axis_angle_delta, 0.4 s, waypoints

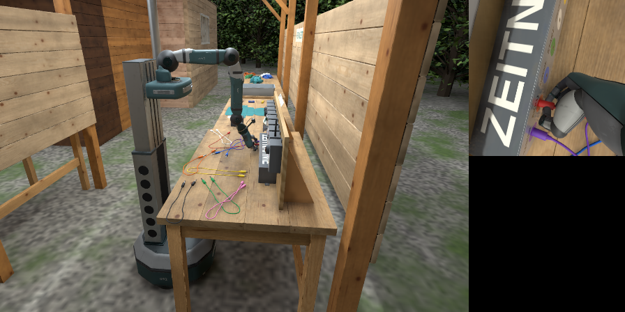R 559 155 876, 61 62 -49, -1 -61 -80, 0, tips 15 37 106, 18 58 108, 6 45 62. Base. Camera 552 -1512 1509, -8 92 -39, 100 9 1

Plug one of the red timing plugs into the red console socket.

position: 0.9 0.1 0.2; rotation: 0.32 -0.82 0.48 0.8; thumb: 0.6 2.3 -1.6; index: 0.5 -2.3 -1.7; middle: 0.0 -0.1 0.1
base: 0.0 0.0 0.0
